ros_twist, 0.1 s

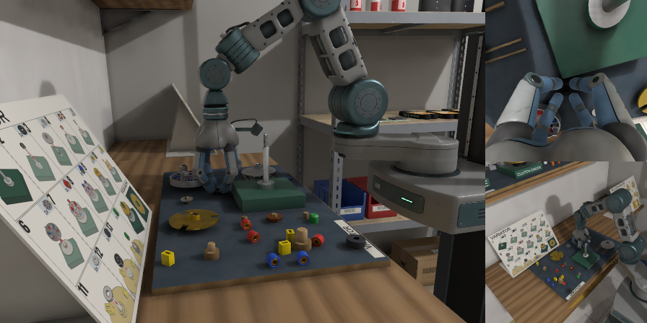R 557 -102 895, 0 0 -100, 90 43 0, 24, tips 0 -22 157, 21 0 157, 0 21 157, -21 0 157. Base. Camera 693 725 1154, -23 -94 -24, -97 24 -2

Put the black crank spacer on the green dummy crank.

twist: {linear: {x: 0.000, y: 0.000, z: 0.000}, angular: {x: 0.00, y: 0.00, z: 0.00}}
gripper: {position: 0.023}
thumb: {thumb_x: 0.000, thumb_y: 0.021, thumb_z: -0.001}
index: {index_x: -0.022, index_y: 0.000, index_z: 0.001}
middle: {middle_x: 0.000, middle_y: -0.022, middle_z: 0.001}
ring: {ring_x: 0.022, ring_y: 0.000, ring_z: 0.001}
cmd_vel: {linear: {x: 0.000, y: 0.000}, angular: {z: 0.00}}
